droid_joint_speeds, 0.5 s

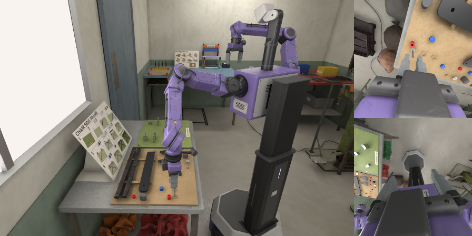R joints 151 24 72 99 2 -114 105, 357 -37 464, 0 0 -100, 0 -100 0, 94. L joints 149 67 -111 89 84 -67 -63, -135 678 93, 0 0 -100, 95 -32 0, 21. Torso joints 777. Base. Camera -743 992 702, 80 -43 -41, -47 -88 1

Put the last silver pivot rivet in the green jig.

[0.00, 0.00, 0.00, 0.00, 0.00, 0.00, 0.00, 0.00, 0.01, 0.08, 0.06, -0.04, 0.00, 0.10, -0.04, 0.78, 0.000, 0.000, 0.000, 0.000]
